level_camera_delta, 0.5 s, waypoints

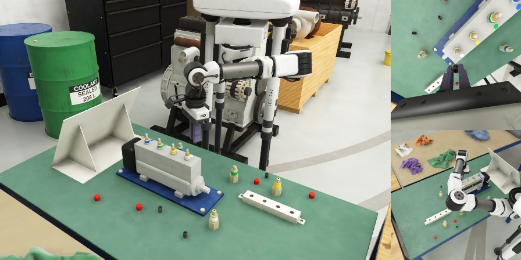R 4 566 969, 0 100 0, -44 0 90, 13. Base. Camera 809, 1 48 87, 100 -1 0

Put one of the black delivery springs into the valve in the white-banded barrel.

R477513499500500500487 B500500500
